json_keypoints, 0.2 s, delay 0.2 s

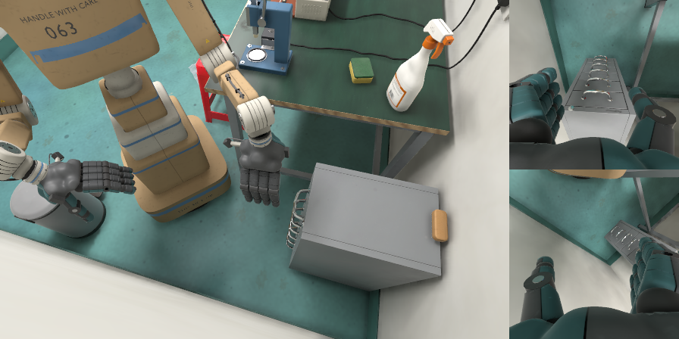R 396 -193 705, 24 41 -88, -5 91 41, 156, tips 0 -96 181, 43 93 184, 14 93 184, -14 93 184, -43 93 184. L 583 280 693, 17 3 -99, -70 71 -10, 136, tips 0 83 180, 43 -79 184, 14 -79 184, -14 -79 184, -43 -79 184. Camera 912 92 1448, -44 19 -88, 48 87 -5
{"right": {"points": [367.7, -242.0, 811.0, 400.7, -273.7, 669.3, 391.6, -112.7, 741.0], "thumb": [0.0, -95.9, 180.6], "index": [42.7, 93.0, 183.6], "middle": [14.2, 93.0, 183.6], "ring": [-14.2, 93.0, 183.6], "little": [-42.7, 93.0, 183.6]}, "left": {"points": [563.6, 276.5, 810.9, 528.8, 335.4, 685.1, 638.1, 225.0, 700.0], "thumb": [0.0, 82.8, 179.9], "index": [42.7, -79.1, 183.5], "middle": [14.2, -79.1, 183.5], "ring": [-14.2, -79.1, 183.5], "little": [-42.7, -79.1, 183.5]}}

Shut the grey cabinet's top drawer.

{"done": true}
